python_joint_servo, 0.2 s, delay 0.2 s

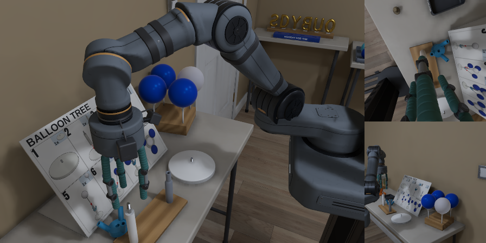R joints -6 -40 35 73 -25 85 -82, 508 326 964, 0 0 -100, 97 23 0, 56. Torso joints 706. Base. Camera 247 729 1440, 26 -81 -53, -95 -30 -1
arm.servo_j([-0.113, -0.698, 0.609, 1.279, -0.430, 1.491, -1.427])
arm.gripper.move(0.056)
torso.move(0.706)
base.move(0.000, 0.000, 0.000)

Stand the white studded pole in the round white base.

arm.servo_j([-0.103, -0.709, 0.625, 1.296, -0.414, 1.448, -1.409])
arm.gripper.move(0.046)
